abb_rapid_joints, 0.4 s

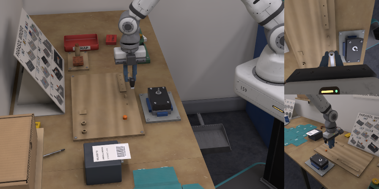R joints 42 38 106 0 36 -104, 449 -352 116, -1 0 -100, -89 46 1, 19. Torso joints 525. Base. Camera 1316 889 1020, -50 -67 -54, -80 60 0
MoveAbsJ [42.0,38.1,105.8,-0.3,36.4,-104.2], vmax, fine, tool0;
g_MoveTo 19.0;
Set_torso [524.6];
Set_base [0.0,0.0,0.0];

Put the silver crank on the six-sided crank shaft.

MoveAbsJ [43.3,31.2,122.5,-0.4,26.6,-104.9], vmax, fine, tool0;
g_MoveTo 12.4;
Set_base [-0.3,0.0,0.0];
